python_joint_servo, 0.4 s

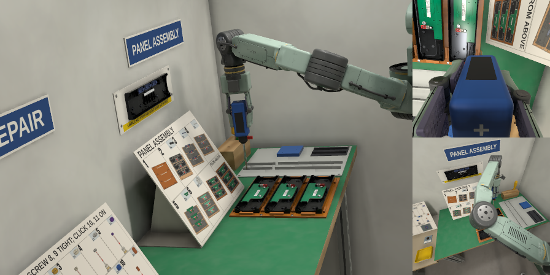R joints -64 115 81 88 65 100 49, 724 134 218, -1 1 -100, 98 21 -1, 42. Torso joints 600. Base. Camera -59 1842 694, 45 -85 -27, -89 -44 -13
arm.servo_j([-1.110, 2.011, 1.410, 1.542, 1.135, 1.742, 0.860])
arm.gripper.move(0.042)
torso.move(0.600)
base.move(0.000, 0.000, 0.000)

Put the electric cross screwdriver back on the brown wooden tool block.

arm.servo_j([-0.810, 2.027, 1.478, 1.318, 1.159, 1.772, 0.858])
arm.gripper.move(0.032)
